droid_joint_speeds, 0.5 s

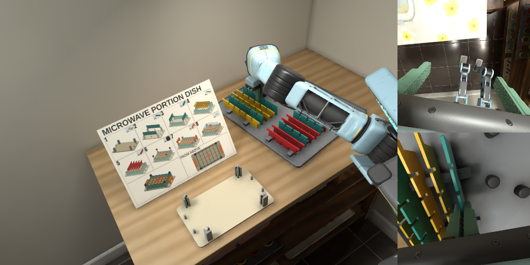R joints 148 42 101 66 -122 -73 -36, 244 -794 44, -1 0 -100, -91 -42 1, 4. L joints 156 46 -89 116 -56 102 -106, 387 193 247, 0 0 -100, 0 -100 0, 110. Torso joints 350. Base. Camera 615 199 905, -6 -71 -70, -97 21 -13

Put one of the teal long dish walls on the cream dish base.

[0.29, -0.26, -0.20, 0.24, -0.17, -0.09, -0.05, 1.00, 0.00, 0.01, 0.00, 0.00, 0.00, 0.00, -0.01, 0.00, 0.001, 0.000, 0.000, 0.000]
